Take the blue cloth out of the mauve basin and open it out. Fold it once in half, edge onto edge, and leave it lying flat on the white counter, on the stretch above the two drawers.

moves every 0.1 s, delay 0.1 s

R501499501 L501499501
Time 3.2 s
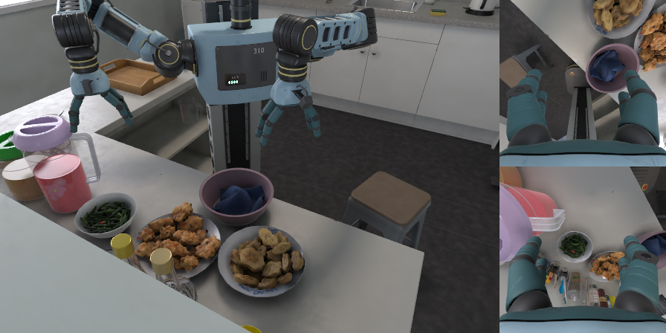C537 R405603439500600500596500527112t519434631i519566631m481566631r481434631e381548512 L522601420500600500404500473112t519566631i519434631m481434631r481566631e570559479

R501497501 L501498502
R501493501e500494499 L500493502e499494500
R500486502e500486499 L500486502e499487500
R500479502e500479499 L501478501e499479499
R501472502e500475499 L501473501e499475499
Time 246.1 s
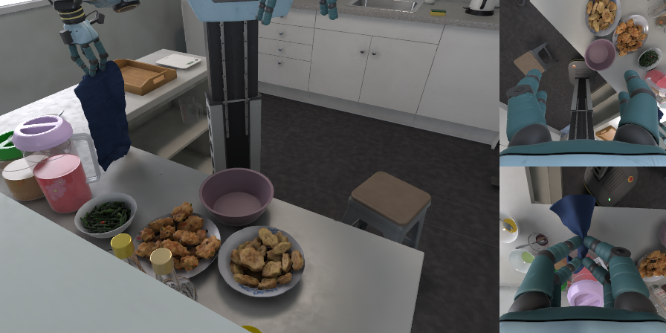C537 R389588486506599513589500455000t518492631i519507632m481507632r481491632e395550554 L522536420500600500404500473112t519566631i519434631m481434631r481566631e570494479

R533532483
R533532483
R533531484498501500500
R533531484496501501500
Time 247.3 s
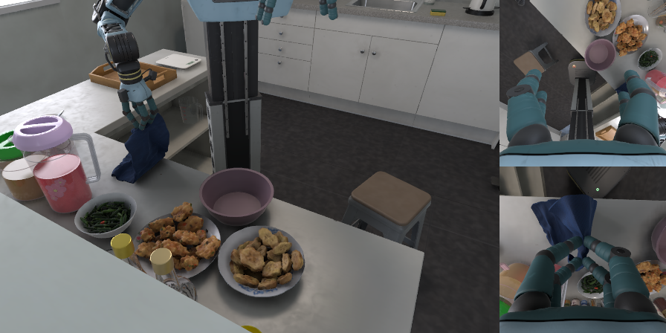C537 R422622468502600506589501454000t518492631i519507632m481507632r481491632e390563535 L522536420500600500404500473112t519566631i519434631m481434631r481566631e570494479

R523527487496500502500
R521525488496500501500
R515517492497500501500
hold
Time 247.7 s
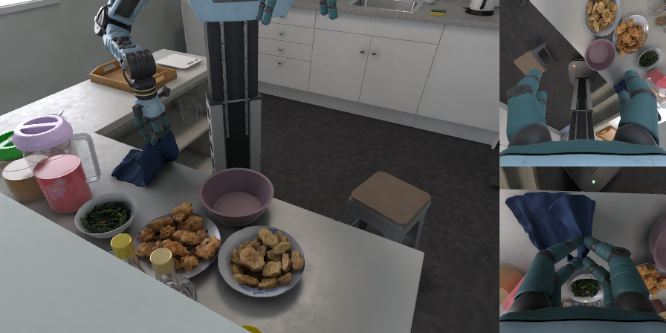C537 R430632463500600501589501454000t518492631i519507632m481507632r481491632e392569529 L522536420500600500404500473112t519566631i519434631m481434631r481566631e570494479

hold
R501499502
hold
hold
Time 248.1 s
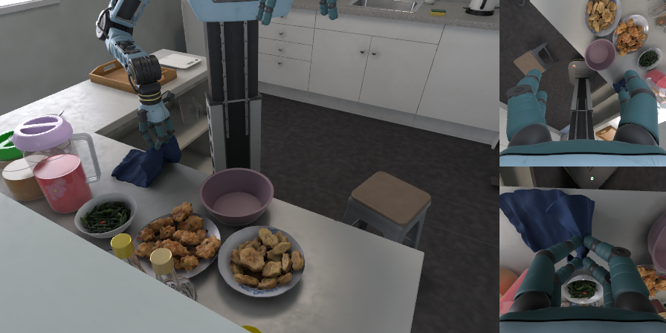C537 R431634462500600500589500454000t518492631i519507632m481507632r481491632e393570528 L522536420500600500404500473112t519566631i519434631m481434631r481566631e570494479

hold
hold
hold
hold
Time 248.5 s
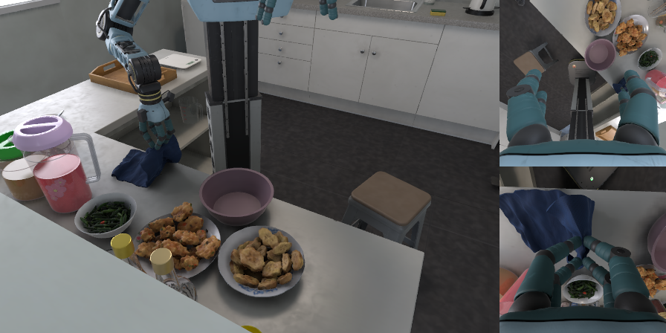C537 R432634462500600500589500454000t518492631i519507632m481507632r481491632e393570528 L522536420500600500404500473112t519566631i519434631m481434631r481566631e570494479

hold
hold
hold
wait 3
R489488506501500499500
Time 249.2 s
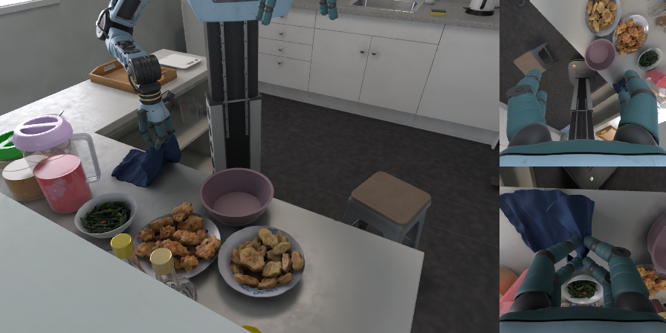C537 R432634462500600500589500454000t518492631i519507632m481507632r481491632e393570528 L522536420500600500404500473112t519566631i519434631m481434631r481566631e570494479

R478476511503500498500
R470467514504500498500e489480517
R468465515505500498500
R467464516505500498500
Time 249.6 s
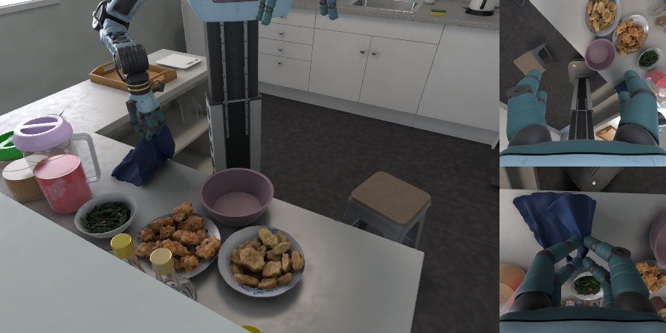C537 R424626466502600503589499454000t518492631i519507632m481507632r481491632e390565532 L522536420500600500404500473112t519566631i519434631m481434631r481566631e570494479

R467464516505500498500
R468464516504500498500
R469465516504500499500
R469465517504500499500
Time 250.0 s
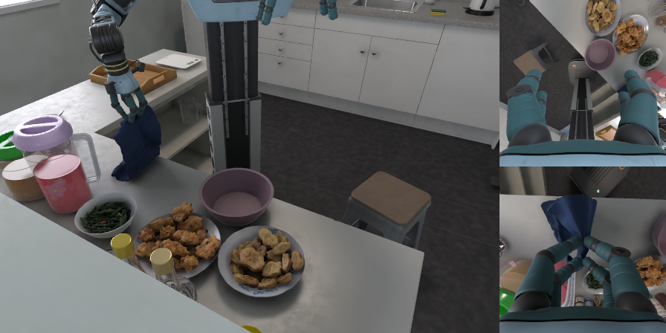C537 R412613471506599508589499454000t518492631i519507632m481507632r481491632e389559539 L522536420500600500404500473112t519566631i519434631m481434631r481566631e570494479

R469465517505500499500
R469464517505500499500
R469465517504500499500
R469465518
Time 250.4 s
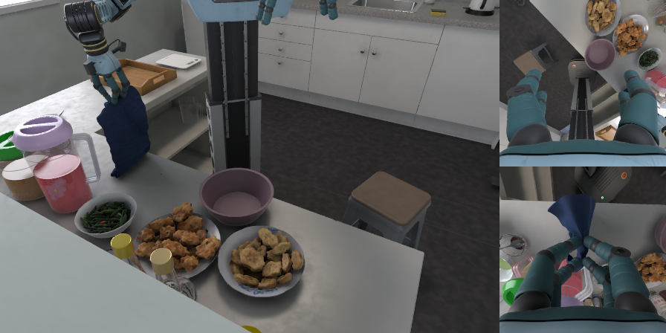C537 R401601476507599513589500454000t518492631i519507632m481507632r481491632e390554544 L522536420500600500404500473112t519566631i519434631m481434631r481566631e570494479

R469466518
R470468518499500501500
R471469518497500502500
R471470519496500503500
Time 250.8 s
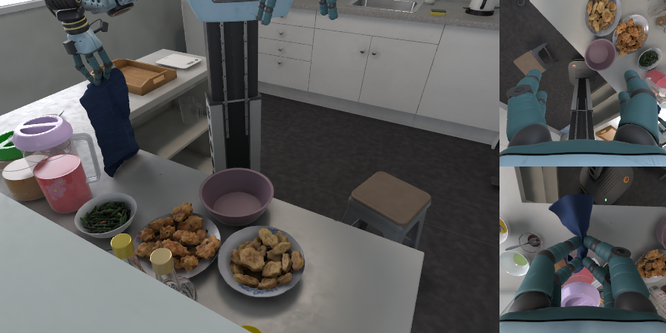C537 R390589482508599513589499454000t518492631i519507632m481507632r481491632e391552549 L522536420500600500404500473112t519566631i519434631m481434631r481566631e570494479

R471470519495500504500
R471471519495500504500
R473473518495500504500
R481481513
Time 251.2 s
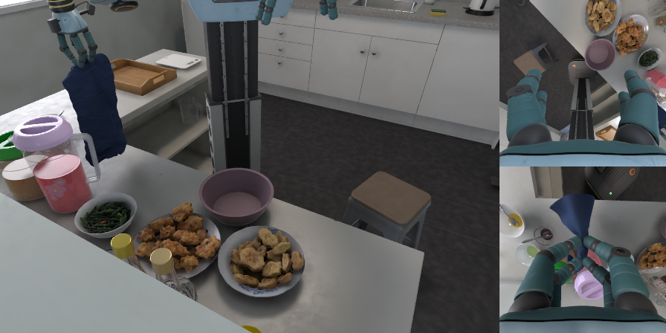C537 R380579488504600507589500454000t518492631i519507632m481507632r481491632e395550554 L522536420500600500404500473112t519566631i519434631m481434631r481566631e570494479

R491490508498500501500
hold
hold
hold
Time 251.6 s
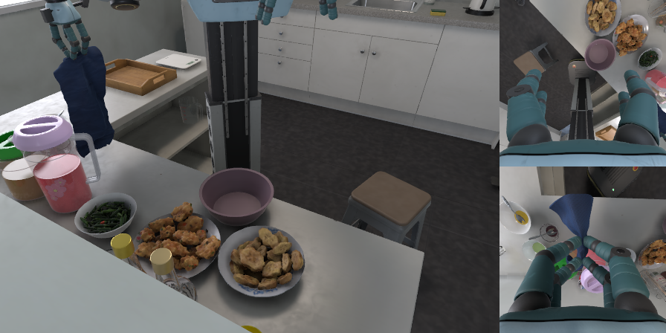C537 R376576490503600505589499454000t518492631i519507632m481507632r481491632e397549555 L522536420500600500404500473112t519566631i519434631m481434631r481566631e570494479

hold
R505506499502501499500
R510513496505501498500
R514518493506501497500
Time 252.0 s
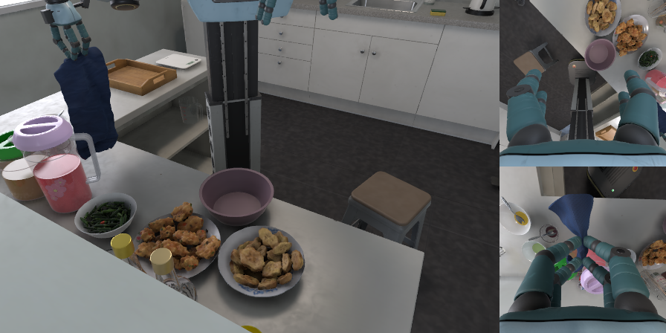C537 R377577490503600506589500454000t518492631i519507632m481507632r481491632e396549555 L522536420500600500404500473112t519566631i519434631m481434631r481566631e570494479

R516519491506502497500
R518518491505502497500
R519517490504502498500
R520517490503501498500
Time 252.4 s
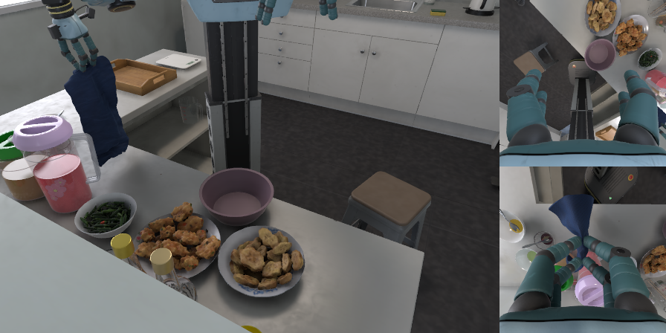C537 R383584486507599513588500452000t518492631i519507632m481507632r481491632e393549552 L522536420500600500404500473112t519566631i519434631m481434631r481566631e570494479

R520516491503501498500
R515511494
hold
hold
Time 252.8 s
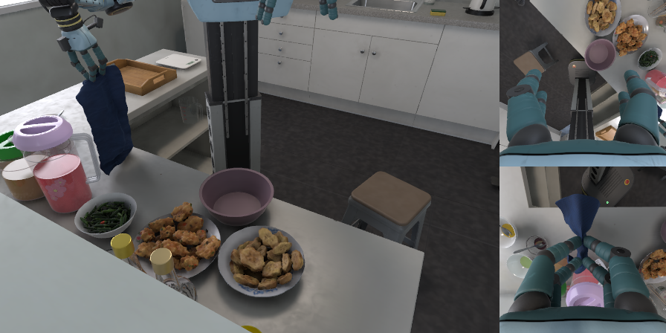C537 R389589483509598517587501451000t518492631i519507632m481507632r481491632e391551549 L522536420500600500404500473112t519566631i519434631m481434631r481566631e570494479

hold
hold
hold
hold
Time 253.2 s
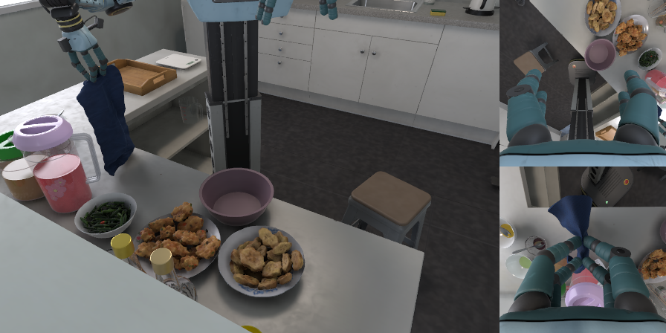C537 R389589483509598517587500451000t518492631i519507632m481507632r481491632e391551548 L522536420500600500404500473112t519566631i519434631m481434631r481566631e570494479

hold
hold
hold
hold
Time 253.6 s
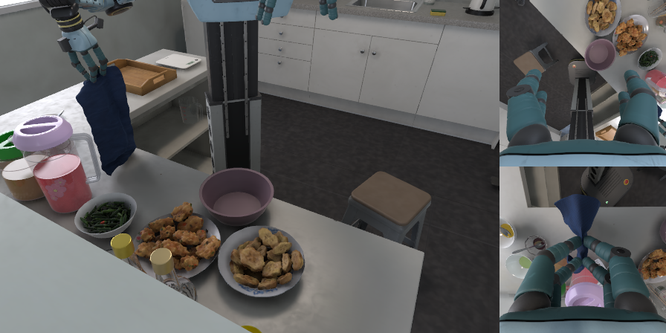C537 R389589483509598517587500451000t518492631i519507632m481507632r481491632e391551548 L522536420500600500404500473112t519566631i519434631m481434631r481566631e570494479

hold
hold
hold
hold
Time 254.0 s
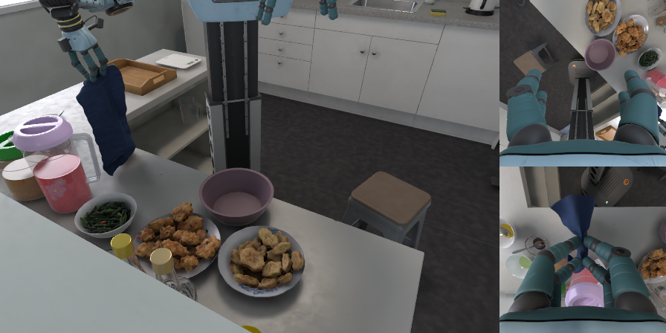C537 R389589483509598517587500451000t518492631i519507632m481507632r481491632e391551548 L522536420500600500404500473112t519566631i519434631m481434631r481566631e570494479

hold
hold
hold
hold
